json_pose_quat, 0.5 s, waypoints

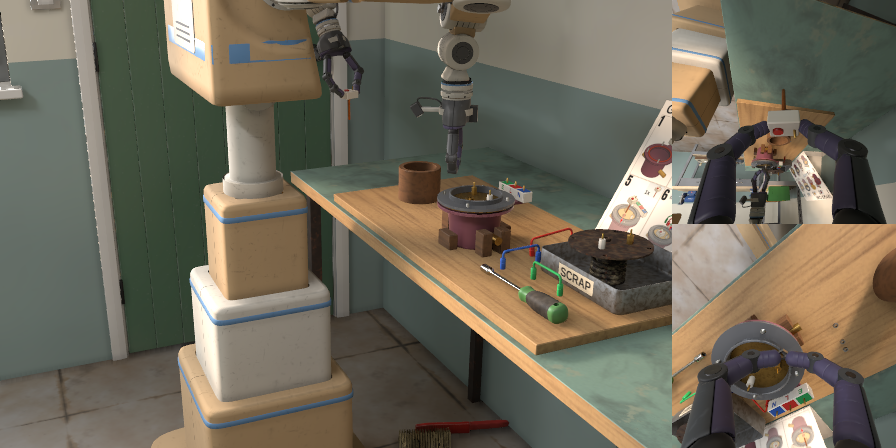R 337 -255 144, 1 0 -100, 60 80 1, 4, tips 0 -12 130, 0 9 131. L 331 269 218, 13 -47 -88, 97 26 0, 31, tips 0 24 146, 0 -23 146. Base. Camera -440 -1599 591, 34 88 -34, 93 -37 -1
{"right": {"position": [0.337, -0.255, 0.144], "rotation": [0.003, 0.314, 0.949, 0.002], "gripper": 0.004, "thumb": [0.000, -0.012, 0.130], "index": [0.000, 0.009, 0.131]}, "left": {"position": [0.331, 0.269, 0.218], "rotation": [0.198, 0.589, 0.769, -0.151], "gripper": 0.031, "thumb": [0.000, 0.024, 0.146], "index": [0.000, -0.023, 0.146]}, "base": [0.000, 0.000, 0.000]}

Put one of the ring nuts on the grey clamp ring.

{"right": {"position": [0.316, -0.276, 0.122], "rotation": [0.000, 0.383, 0.924, -0.002], "gripper": 0.000, "thumb": [0.000, -0.007, 0.127], "index": [0.000, 0.001, 0.126]}, "left": {"position": [0.332, 0.269, 0.218], "rotation": [0.198, 0.590, 0.769, -0.151], "gripper": 0.016, "thumb": [0.000, 0.012, 0.142], "index": [0.000, -0.007, 0.141]}}
